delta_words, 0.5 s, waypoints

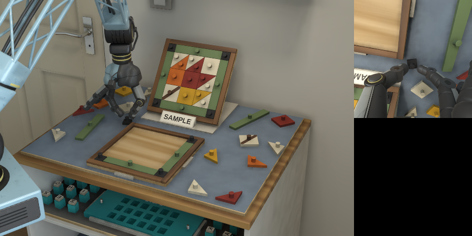R -183 809 1586, 0 100 1, -94 0 33, 19, tips 0 -22 176, 30 125 156, 0 20 178, -30 122 160. Base. Camera 864, -1 47 88, 100 2 0

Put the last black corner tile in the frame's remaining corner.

R down 15 tipaway 0 close 19t500505500i500498501m500495500r500502498 B500500500
